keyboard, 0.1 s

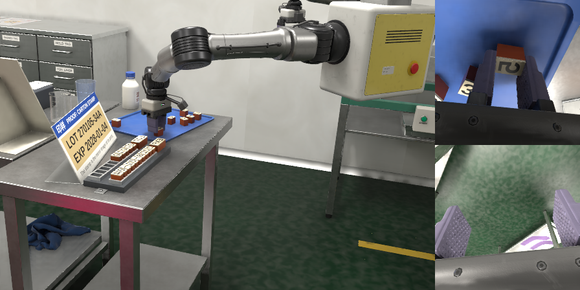R 318 271 2099, 0 100 0, 86 0 51, 94. L -181 540 1609, 0 100 0, -57 0 -82, 26. Base. Camera 572, 2 35 94, 100 -5 0

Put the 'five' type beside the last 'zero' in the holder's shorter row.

L> r4 x3
